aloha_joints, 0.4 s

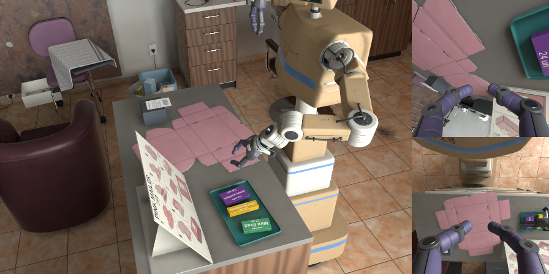R joints 166 -21 -130 57 -13 98 130, 278 50 1358, 0 0 -100, 0 100 0, 22, tips 0 -20 146, 0 19 146. L joints 49 70 -51 104 -51 5 10, 454 319 994, 45 -54 -71, 38 84 -39, 22, tips 0 20 146, 0 -19 146. Torso joints 566. Base. Camera 779 1359 1924, -17 -78 -61, -97 25 -5
[0.853, 1.222, -0.887, 1.808, -0.892, 0.086, 0.172, 0.17, 0.000, 0.020, 0.146, 0.000, -0.019, 0.146, 2.894, -0.372, -2.269, 0.989, -0.227, 1.707, 2.274, 0.17, 0.000, -0.020, 0.146, 0.000, 0.019, 0.146, 0.566, 0.000, 0.000, 0.000]

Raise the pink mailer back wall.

[1.139, 0.972, -1.239, 1.712, -0.923, -0.073, 0.513, 0.18, 0.000, 0.020, 0.146, 0.000, -0.019, 0.146, 2.894, -0.375, -2.267, 0.985, -0.228, 1.710, 2.275, 0.17, 0.000, -0.020, 0.146, 0.000, 0.019, 0.146, 0.566, 0.000, 0.000, 0.000]
